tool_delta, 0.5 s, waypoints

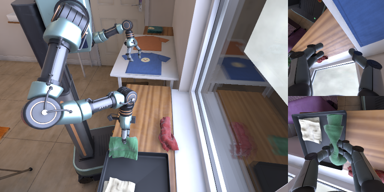R -87 687 459, -7 96 -28, 0 28 96, 1, tips 0 -11 146, 12 6 148, -12 8 148. L -59 604 1120, 22 92 -33, 72 7 69, 65, tips 0 42 145, 12 -40 146, -12 -40 146. Base. Camera 846, 1 66 75, 100 -1 0

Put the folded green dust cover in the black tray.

R508381574508510503499t500526486i500478488m500480490 L500500500500500500499t500500500i500500500m500500500 B500500500
